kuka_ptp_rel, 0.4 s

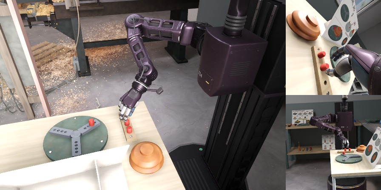R joints 95 38 -123 134 15 -55 78, 428 -16 788, 29 1 -96, 66 72 21, 34, tips 13 16 105, 20 62 105, 5 63 105, -8 34 55, -18 33 50. Torso joints 535. Base. Camera 518 647 1389, -18 -78 -59, -98 22 1

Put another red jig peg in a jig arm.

PTP_REL {A1 -4.27, A2 -0.70, A3 -0.20, A4 -2.29, A5 -3.65, A6 -0.27, A7 0.05}
GRIP(19.7)
SET_thumb({thumb_x 0.4, thumb_y 8.9, thumb_z 0.1})
SET_index({index_x 0.0, index_y -9.2, index_z 0.1})
SET_middle({middle_x 0.0, middle_y -9.2, middle_z 0.1})
